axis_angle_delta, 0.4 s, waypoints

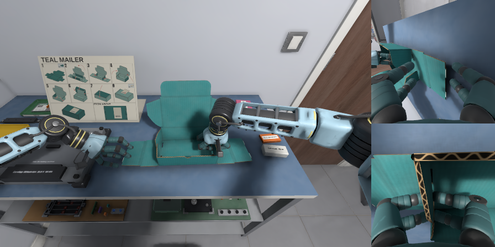R 504 -104 875, 18 1 -98, -3 100 0, 0, tips 18 -8 105, 19 5 104, -19 6 103, -19 -7 104. L 445 229 898, 3 -71 -70, -3 70 -71, 68, tips 19 42 127, 19 -42 127, -19 -42 127, -19 42 127. Base. Head 0 45. Camera 135 1 1380, 71 0 -71, 0 -100 0

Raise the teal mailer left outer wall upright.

right position: 0.1 0.1 0.2; rotation: -0.01 0.99 0.12 4.1; thumb: 0.0 0.8 -0.7; index: 0.0 -1.1 -0.9; middle: 0.0 -1.3 -1.2; ring: 0.0 1.4 -1.3
left position: 0.0 -1.9 -0.8; rotation: -0.88 -0.12 0.46 0.2; gripper: 6.7; thumb: 0.0 -0.1 0.0; index: 0.0 0.0 0.0; middle: 0.0 0.0 0.0; ring: 0.0 0.0 0.0
base: 0.0 0.0 -0.1
head: -0.1 0.0
